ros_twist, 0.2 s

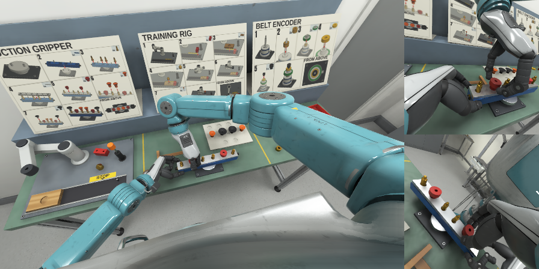R 369 -47 85, 0 0 -100, -98 -18 0, 30, tips 15 24 124, 21 70 125, 5 70 125. L 367 4 45, 0 -79 -62, -100 -1 0, 17, tips 15 -25 124, 14 -69 125, 6 -45 63. Base. Head -14 54. Camera 106 -18 615, 56 -14 -81, -25 -97 0

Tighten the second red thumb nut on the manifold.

right_twist: {linear: {x: 0.002, y: 0.000, z: 0.001}, angular: {x: -0.04, y: -0.02, z: -0.03}}
right_gripper: {position: 0.027}
right_thumb: {thumb_x: 0.000, thumb_y: 0.014, thumb_z: 0.000}
right_index: {index_x: 0.000, index_y: -0.014, index_z: 0.000}
right_middle: {middle_x: 0.002, middle_y: -0.014, middle_z: 0.000}
left_twist: {linear: {x: 0.000, y: 0.000, z: 0.000}, angular: {x: 0.00, y: 0.00, z: 0.00}}
left_gripper: {position: 0.001}
left_thumb: {thumb_x: 0.000, thumb_y: 0.000, thumb_z: 0.000}
left_index: {index_x: 0.000, index_y: 0.000, index_z: 0.000}
left_middle: {middle_x: 0.000, middle_y: 0.000, middle_z: 0.000}
cmd_vel: {linear: {x: 0.000, y: 0.000}, angular: {z: 0.00}}
head: {pan: 0.00, tilt: 0.00}
